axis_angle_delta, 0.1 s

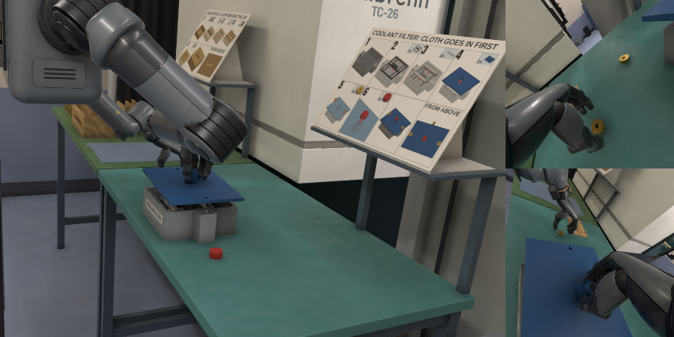R 413 71 941, 1 1 -100, 72 70 2, 27, tips 18 22 124, 25 67 125, 6 64 125, -14 59 121. L 468 376 841, 1 0 -100, -100 -1 -1, 54, tips 17 -11 124, 27 -82 125, 6 -82 124, -16 -82 121. Base. Camera -104 -1200 1366, 46 84 -28, 89 -45 10

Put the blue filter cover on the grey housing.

right position: 0.0 0.0 -0.1; gripper: 1.2; thumb: 0.3 3.2 -1.1; index: -0.2 -2.4 -0.9; middle: 0.0 -0.9 -0.4; ring: 0.0 0.0 0.0
left position: 0.0 0.0 0.0; gripper: 5.4; thumb: 0.0 0.0 -0.1; index: 0.0 0.0 0.0; middle: 0.0 0.0 0.0; ring: 0.0 0.1 0.0
base: 0.0 0.0 0.0
